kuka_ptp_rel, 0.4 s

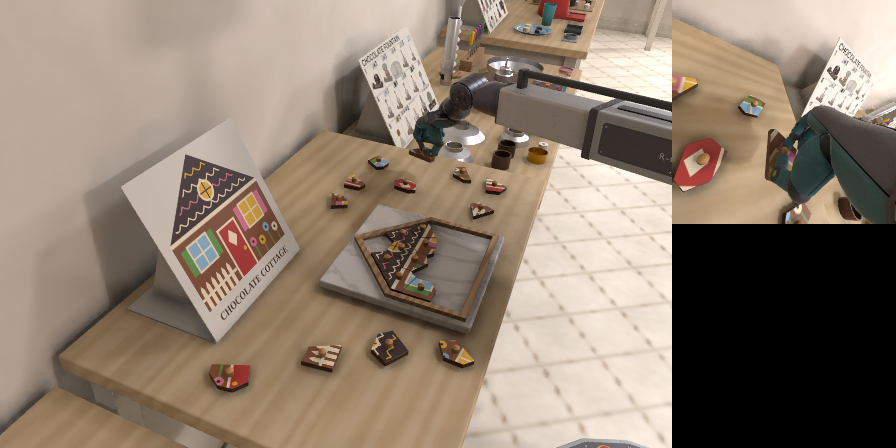R joints 5 85 184 -10 -49 17, 819 -74 58, 0 0 -100, 95 -31 0, 0, tips 18 36 104, 19 58 104, 6 32 77, -8 29 70, -16 30 60. Torso joints 670. Base. Camera 29 1027 721, 59 -59 -55, -69 -72 4

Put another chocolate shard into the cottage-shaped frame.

PTP_REL {A1 -9.50, A2 -0.03, A3 -68.9, A4 -14.90, A5 -8.73, A6 29.10}
SET_middle({middle_x 0.1, middle_y -0.1, middle_z -4.0})
SET_ring({ring_x 0.2, ring_y -0.3, ring_z -3.3})
SET_little({little_x -0.7, little_y 0.5, little_z -2.6})
